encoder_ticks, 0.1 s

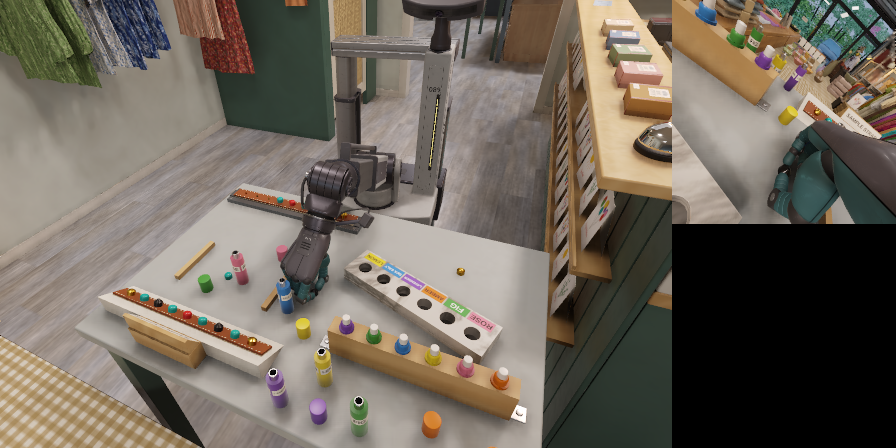R joints -7 118 204 -10 -82 16, 763 66 -4, 0 1 -100, 98 -18 -1, 0, tips 18 34 104, 19 60 104, 7 34 81, -8 30 74, -17 31 65. Torso joints 240. Base. Camera 1221 309 581, -73 -29 -62, -34 94 -5
1973,3386,204,1934,1112,2225,0,18,34,104,19,60,104,7,34,81,-8,30,74,-17,31,65,240,0,0,2048

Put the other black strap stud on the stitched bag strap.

1973,3386,204,1934,1113,2225,0,18,35,103,19,57,103,7,34,78,-8,29,70,-16,31,63,240,0,0,2048
